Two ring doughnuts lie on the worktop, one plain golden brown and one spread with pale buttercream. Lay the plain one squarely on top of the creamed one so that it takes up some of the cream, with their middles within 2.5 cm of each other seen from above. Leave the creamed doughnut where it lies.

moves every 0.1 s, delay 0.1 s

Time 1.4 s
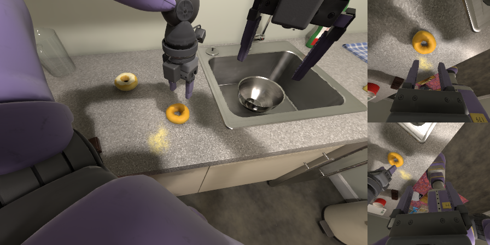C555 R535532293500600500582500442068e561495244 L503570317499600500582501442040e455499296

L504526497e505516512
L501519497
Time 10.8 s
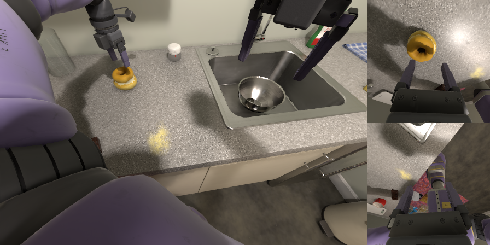C555 R536532293500600500582500442068e562495244 L451569357500600500582500442062e443517300

L504474484
L504481485
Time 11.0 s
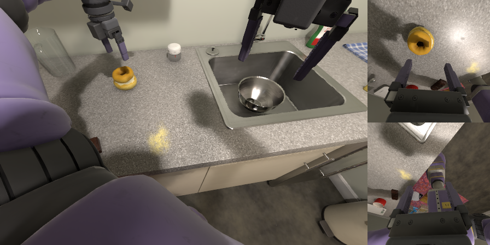C555 R535532293500600500582500442068e562495244 L451562355500600501582500443068e441514298

L503488488
L502494492
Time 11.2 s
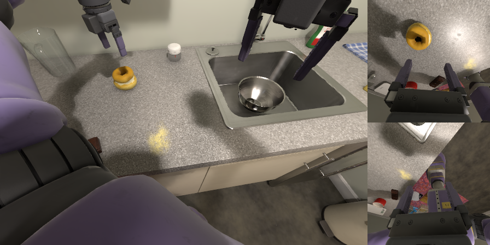C555 R535532293500600500582500442068e562495244 L452557352500600501582500443068e440513296

hold
hold
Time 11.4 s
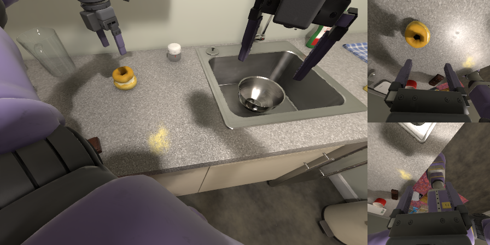C555 R535532293500600500582500442068e562495244 L453556351500600500582500443068e439512296

hold
hold
L501499496
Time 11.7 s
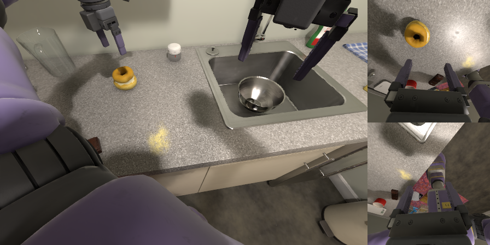C555 R535532293500600500582500442068e562495244 L453556351500600500582500443068e439512295

L501499495
hold
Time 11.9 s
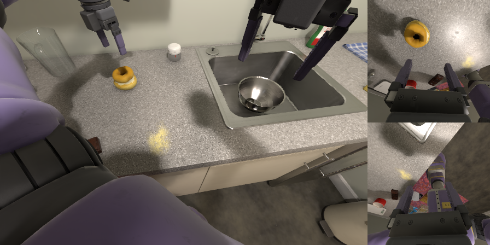C555 R535532293500600500582500442068e562495244 L453556351500600500582500443068e439512295

hold
hold
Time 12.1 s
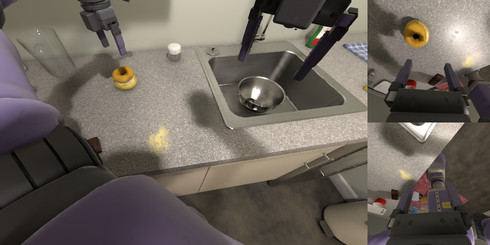C555 R535532293500600500582500442068e562495244 L453556350500600500582500443068e438512295

hold
hold
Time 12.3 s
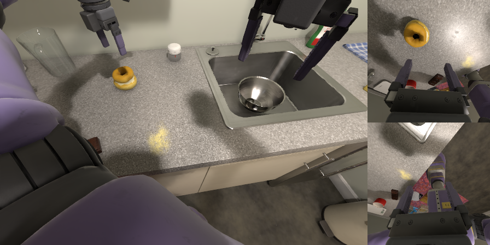C555 R536532293500600500582500442068e562495244 L453556350500600500582500443068e438512295

hold
hold
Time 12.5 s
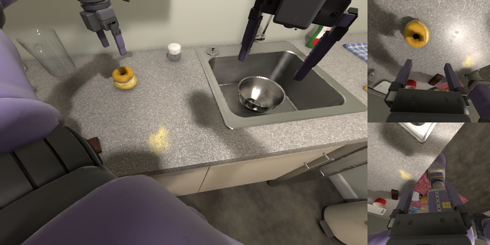C555 R536532293500600500582500442068e562495244 L453556350500600500582500443068e438512295

hold
hold
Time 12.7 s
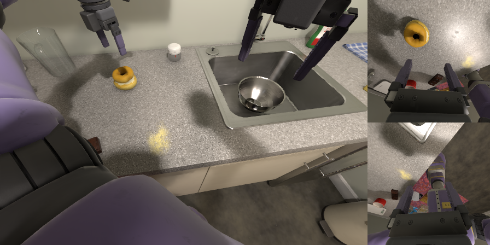C555 R535532293500600500582500442068e562495244 L453556350500600500582500443068e438512295

done
